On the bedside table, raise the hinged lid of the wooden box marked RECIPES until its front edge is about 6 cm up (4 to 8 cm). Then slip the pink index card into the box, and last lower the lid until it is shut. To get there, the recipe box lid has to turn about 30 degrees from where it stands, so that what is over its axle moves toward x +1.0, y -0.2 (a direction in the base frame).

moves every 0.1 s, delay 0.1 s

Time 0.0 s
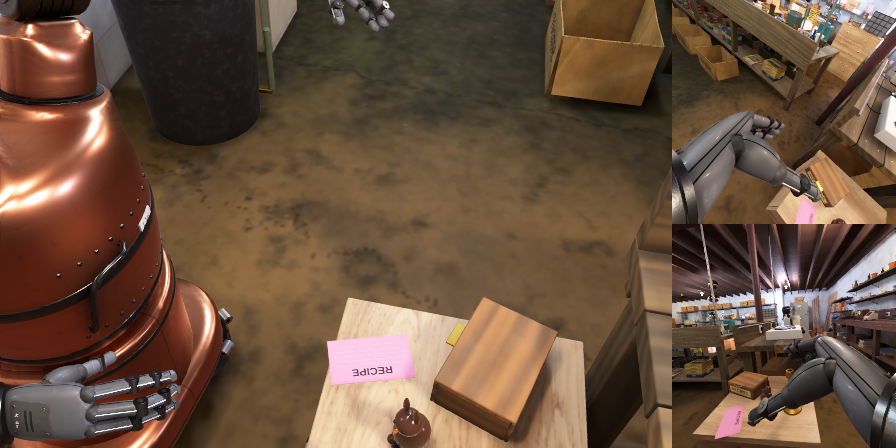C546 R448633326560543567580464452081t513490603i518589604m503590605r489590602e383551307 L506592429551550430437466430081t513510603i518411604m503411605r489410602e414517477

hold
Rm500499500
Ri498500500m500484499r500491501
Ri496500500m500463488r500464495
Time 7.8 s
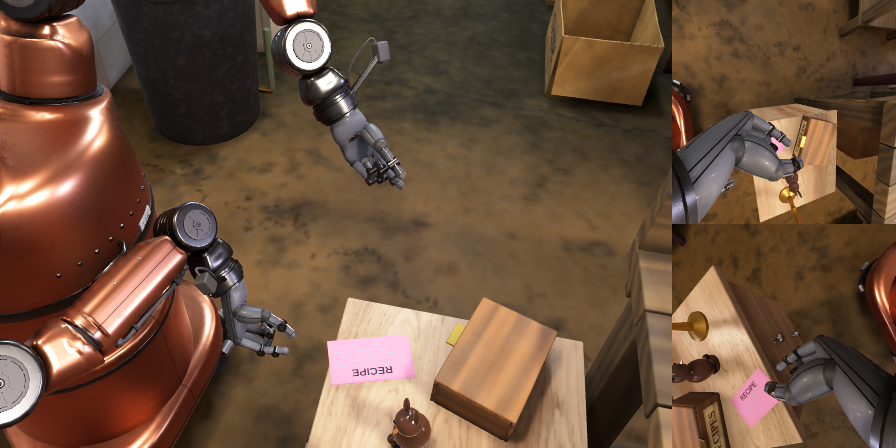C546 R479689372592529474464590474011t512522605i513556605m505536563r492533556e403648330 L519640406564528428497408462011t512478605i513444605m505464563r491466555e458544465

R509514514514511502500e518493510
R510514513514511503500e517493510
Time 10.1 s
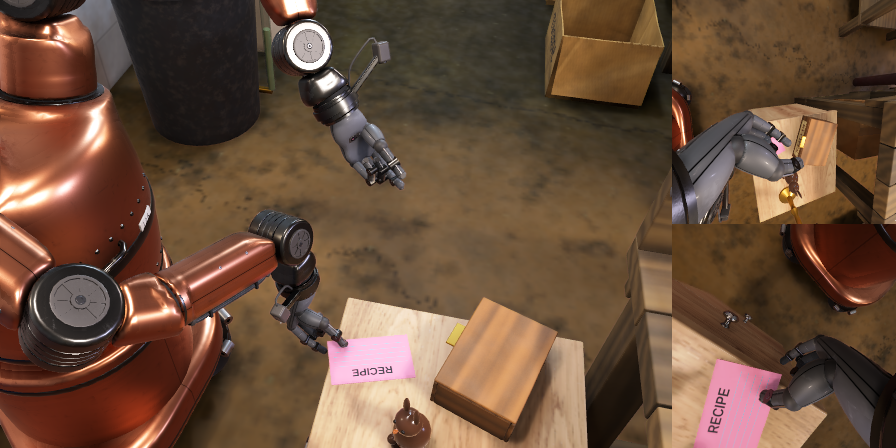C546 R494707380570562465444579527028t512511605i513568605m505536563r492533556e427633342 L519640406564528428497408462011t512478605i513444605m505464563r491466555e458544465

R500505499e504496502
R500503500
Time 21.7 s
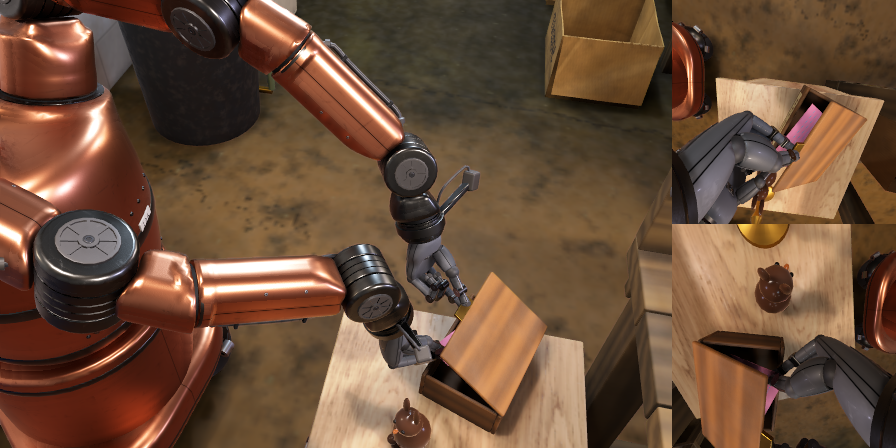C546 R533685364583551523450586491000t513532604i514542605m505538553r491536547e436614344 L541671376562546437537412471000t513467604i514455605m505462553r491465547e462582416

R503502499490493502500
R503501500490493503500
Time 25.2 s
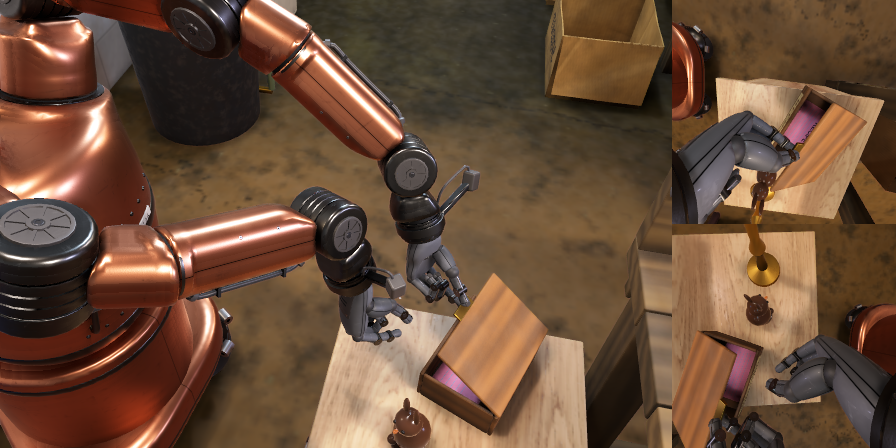C546 R518672367576561523449578463005t513526605i513552605m505537563r492534555e433599332 L541671376562546436537412471000t513467604i514455605m505462553r491465547e462582416

L496506503499500498500
L494511504497500496500
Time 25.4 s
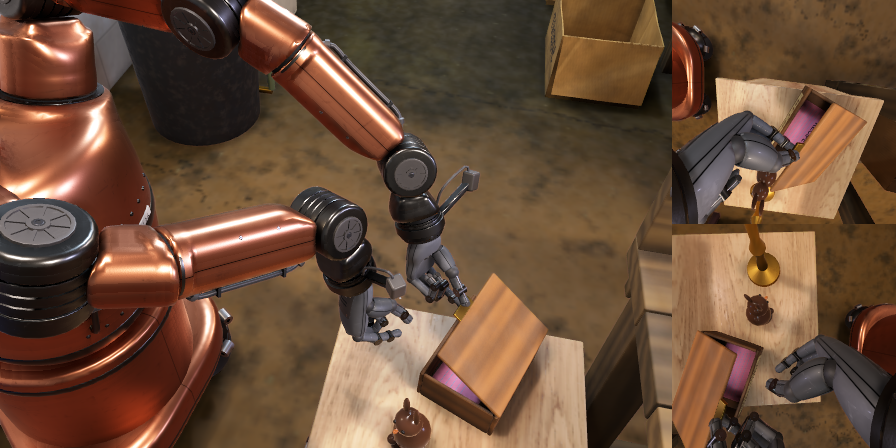C546 R518672367576561523449578463005t513526605i513552605m505537563r492534555e433599332 L541671376562546437537411471000t513467604i514455605m505462553r491465547e462581416

L493515505496500494500
L492518504496500493500
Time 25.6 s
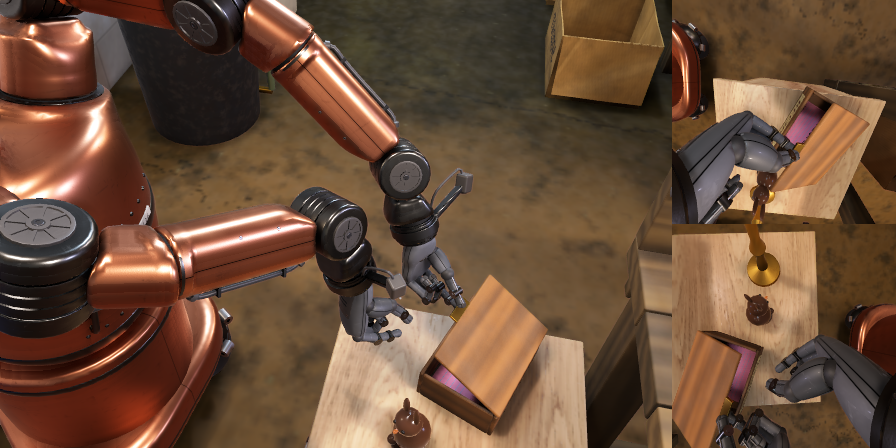C546 R518672367576561523449578463005t513526605i513552605m505537563r492534555e433599332 L540673377563543436534410473000t513467604i514455605m505462553r491465547e463581418

L493519504496500493500
L494518503496500494500
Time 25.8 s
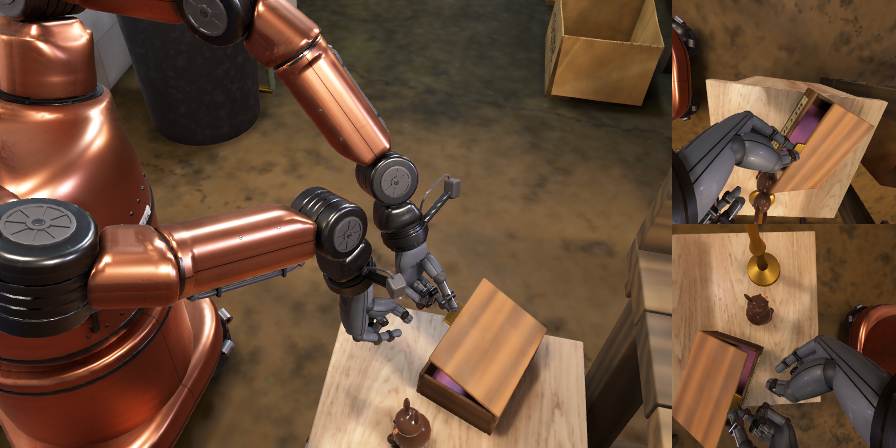C546 R518672367576561523449578463005t513526605i513552605m505537563r492534555e433599332 L538677378565538434529407476000t513467604i514455605m505462553r491465547e466582423

L495516502496500494500
L497514501497500495500
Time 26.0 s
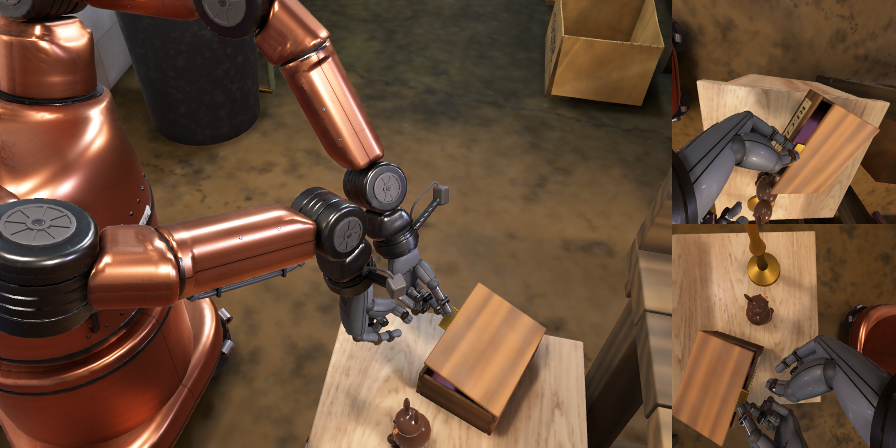C546 R518672367576561523449578463005t513526605i513552605m505537563r492534555e433599332 L537681379567533434525406479000t513467604i514455605m505462553r491465547e469585430

L499509501497500496500
L499506500498501497500
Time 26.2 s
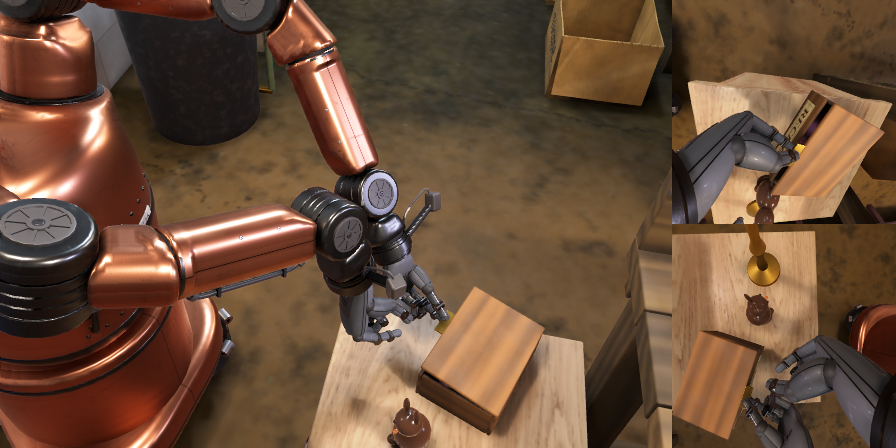C546 R518672367576561523449578463005t513526605i513552605m505537563r492534555e433599332 L536685379569529433521404481000t513467604i514455605m505462553r491465547e472590438

L500505501498500498500
L500503500
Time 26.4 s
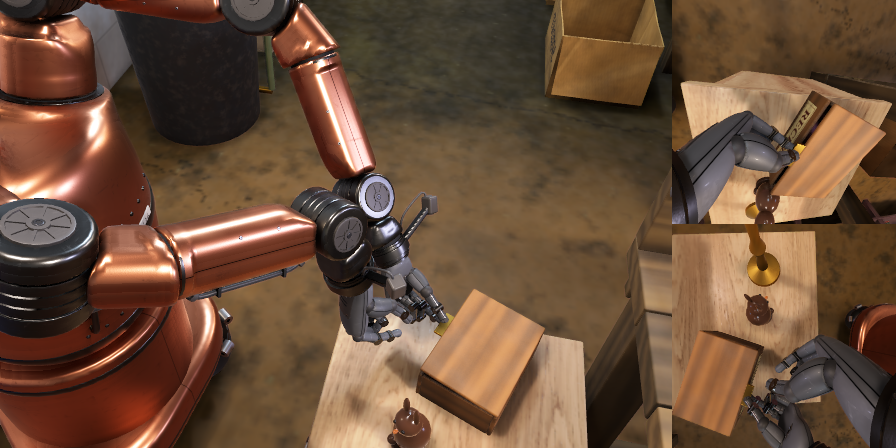C546 R518672367576561523449578463005t513526605i513552605m505537563r492534555e433599332 L536686379569526432519403482000t513467604i514455605m505462553r491465547e472593442

L500502500499500499500
L500501500
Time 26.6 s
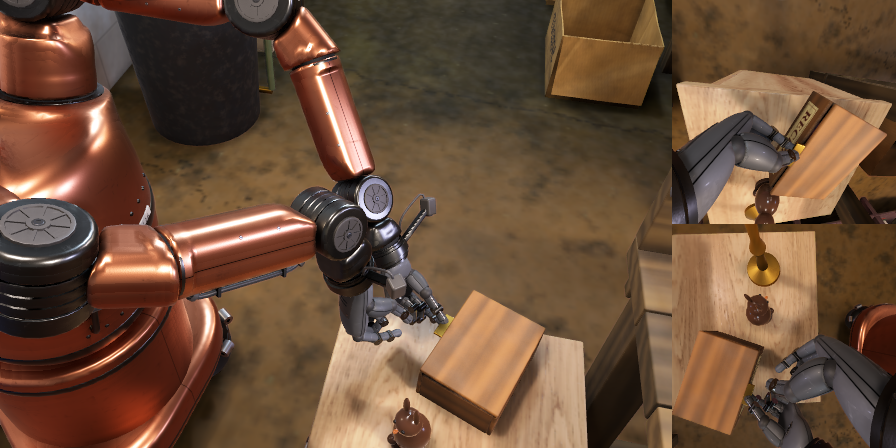C546 R518672367576561523449578463005t513526605i513552605m505537563r492534555e433599332 L536687380569525432518403484000t513466604i514455605m505462553r491465547e473596444

L499502500
L499501500
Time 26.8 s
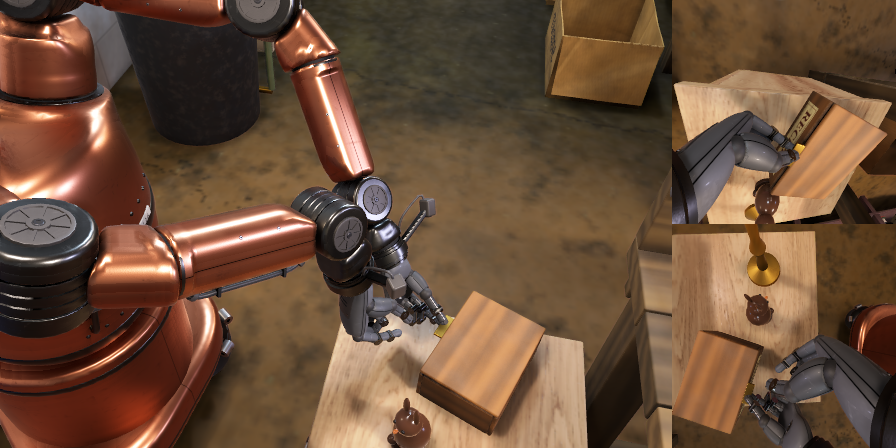C546 R518672367576561523449578463005t513526605i513552605m505537563r492534555e433599332 L536688380569524432518403484000t513466604i514455605m505462553r491465547e473597445

L500501500500500499500
L500501500
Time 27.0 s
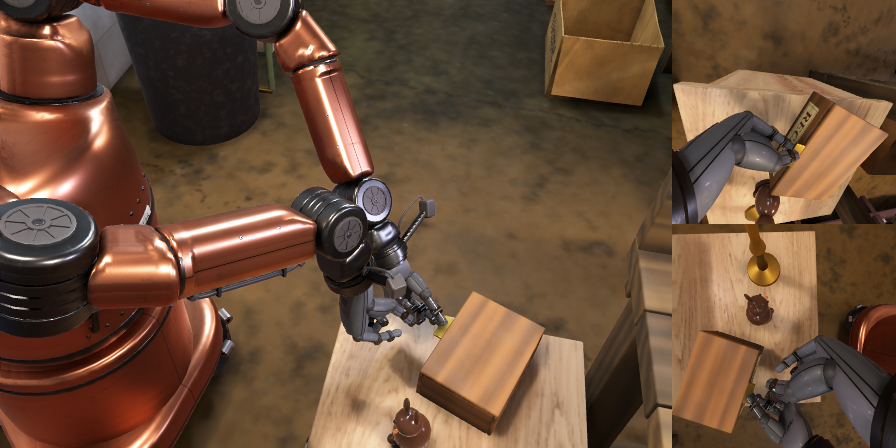C546 R518672367576561523449578463005t513526605i513552605m505537563r492534555e433599332 L536688380569524432517403484000t513466604i514455605m505462553r491465547e473597445

L500501500
hold
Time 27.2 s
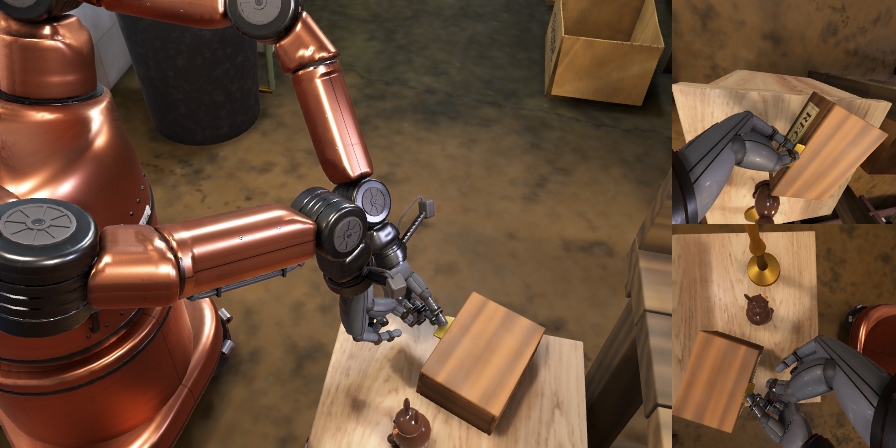C546 R518672367576561523449578463005t513526605i513552605m505537563r492534555e433599332 L536688380570523432517403484000t513466604i514455605m505462553r491465547e473598445

hold
R499497501t500494500i500506500 Lt501492498i501508497r500499499
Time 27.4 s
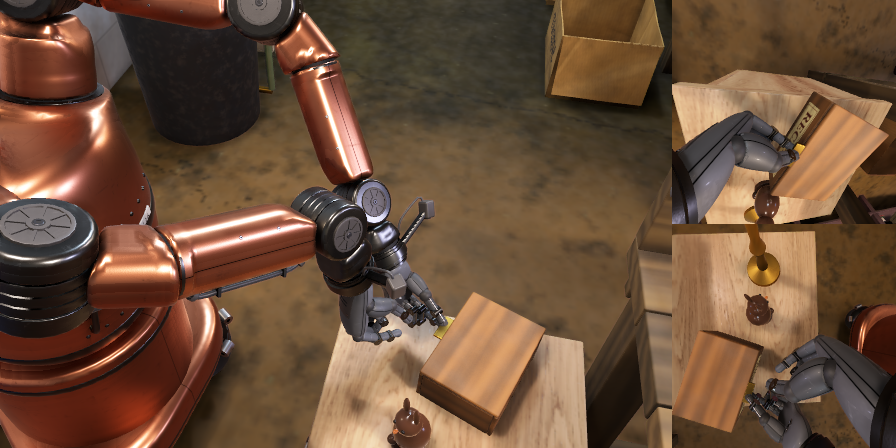C546 R518672367576561523449578463005t513526605i513552605m505537563r492534555e433599332 L536688379570523432517403484000t513466604i514455605m505462553r491465547e473598445

R497494502t500487500i500514500 Lt500497499i500503499r500499500
R496493503 Lt500501500i500499500r500501500
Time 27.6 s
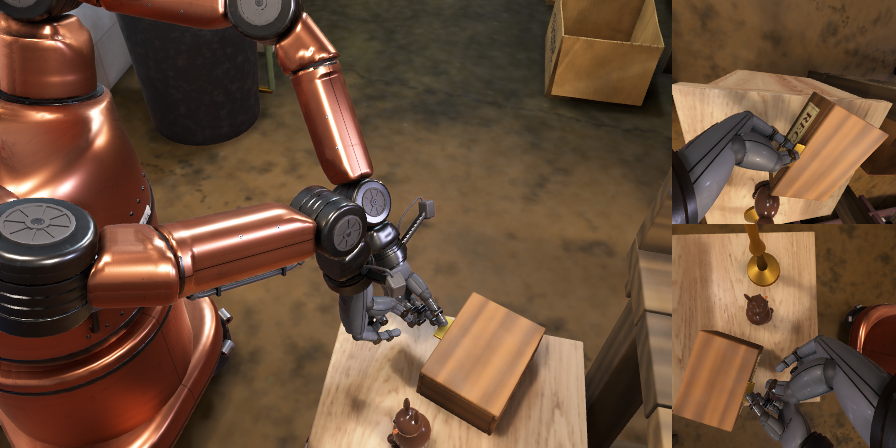C546 R518672367576561523449578463009t513524605i513554605m505537563r492534555e433599332 L536689380570523432517403484000t513467605i514455605m505462553r491464547e473598445

R495493503 Lt500503500i500497500r500501501
R495492503 L499500500t500505500i500496500
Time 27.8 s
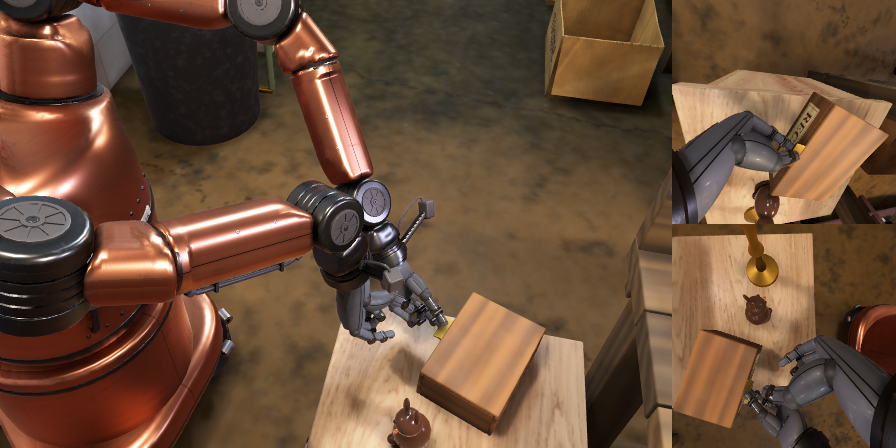C546 R517670368576561523449578463022t513515605i513564605m505537563r492534555e433598331 L536689380570523432517403484000t513468605i514453606m505462553r491465547e473598445

R495492503t500498500 L498500501t500514499i499487499m500500502r500501503
R496492503 L493500506t500511500i499489500m500501506r500501505
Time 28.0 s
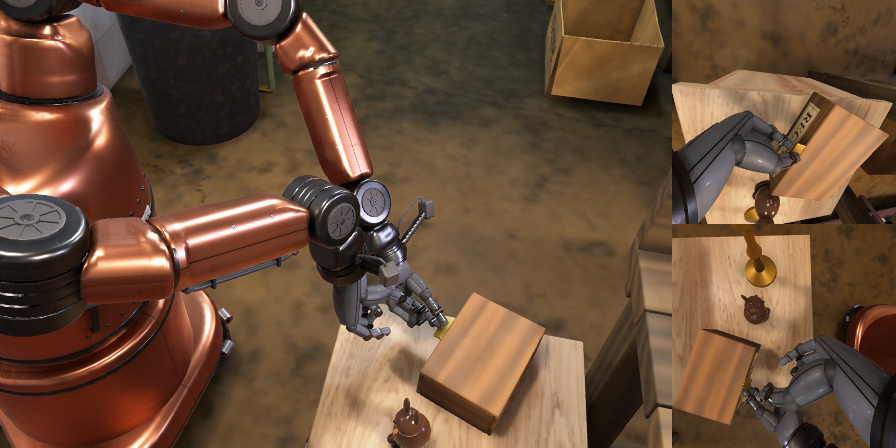C546 R516668368576561524449578463025t513514605i513565605m505537563r492534555e433596331 L536689379570523432517403484001t513470605i514451606m505462553r491465548e473598445

R495493504 L487498513t500504500i499496500m500500505
R495493504 L482493520t500509500i499491500m500500505r500500505
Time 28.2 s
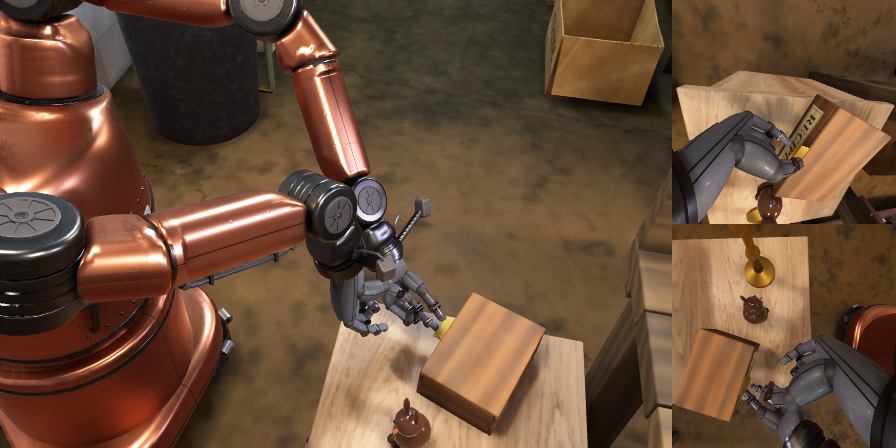C546 R515667369576561523449578463026t513513605i513566605m505537563r492534555e432595330 L534689381570523432517403484013t513479604i513442605m505463557r491466551e473598448

R495492503 L480486525t500508500m500500502r500500503
R496492503 L480482528m500500502
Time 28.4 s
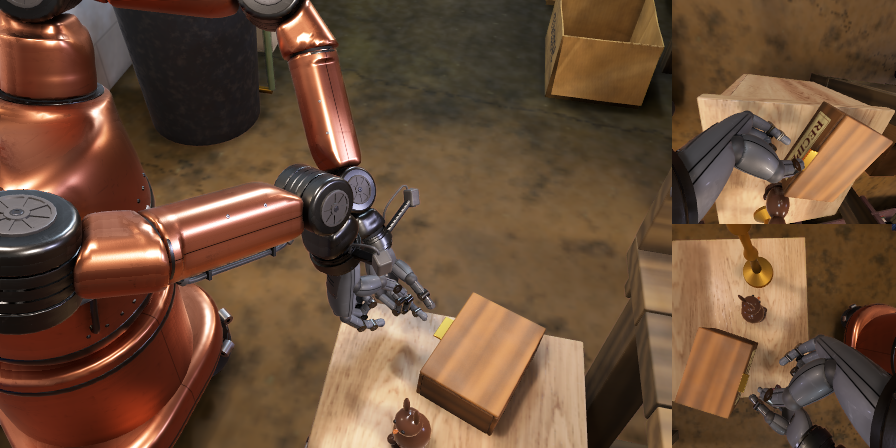C546 R514665370576561523449578463026t513513605i513566605m505537563r492534555e432594330 L530687386570523432517403484018t513481604i513439605m505463559r491466554e474597455

R496493503 L482480528m500500502r500500501
R497494502 L486483523m500500502
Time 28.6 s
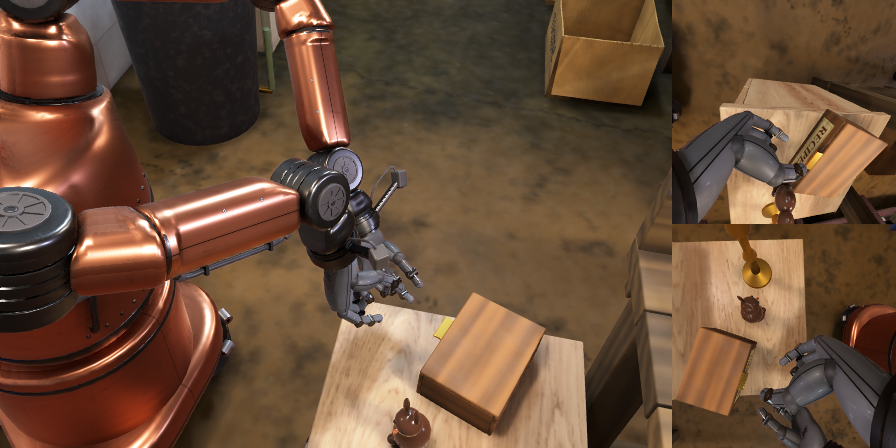C546 R513664370576561523449578463026t513513605i513566605m505537563r492534555e432593329 L525683393570523432517403484024t512486604i512435605m505463560r491466555e473594464

R497496501 L491488515
R498498501 L495494508
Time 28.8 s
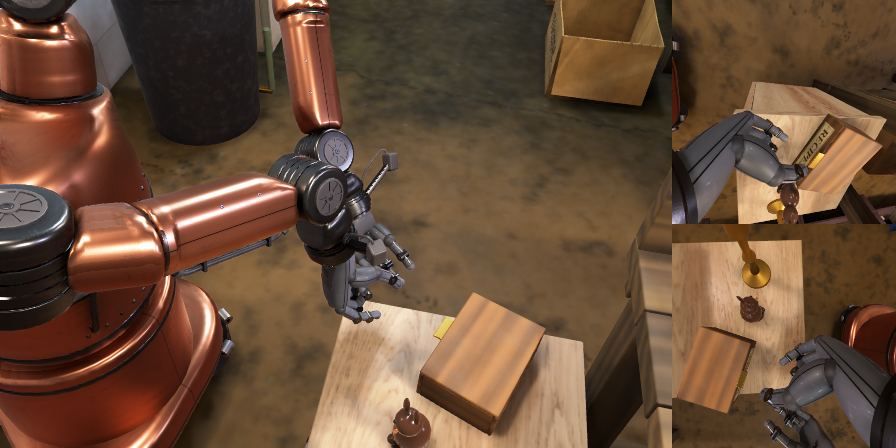C546 R512663371576561523449578463026t513513605i513566605m505537563r492534555e432592329 L523679397570523432517403484025t512487604i512434605m505463562r491466555e473590470

hold
L500499500
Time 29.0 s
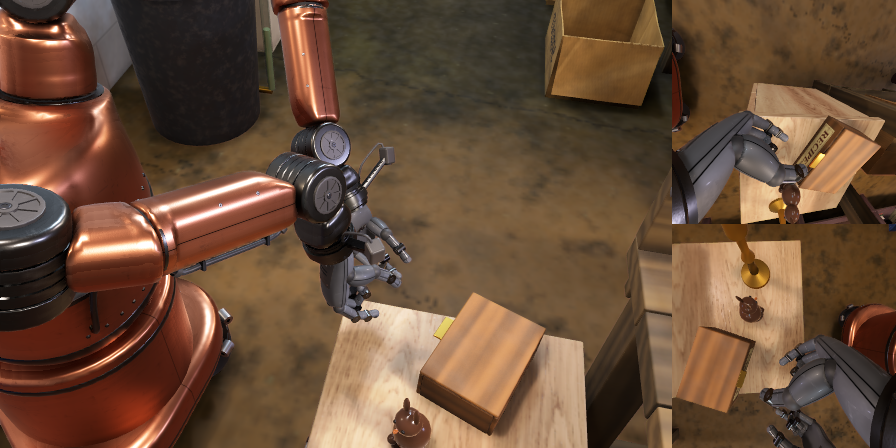C546 R512662371576561523449578463026t513513605i513566605m505537563r492534555e431591329 L522679398570523432517403484025t512487604i512434605m505463562r491466555e472589473

hold
hold
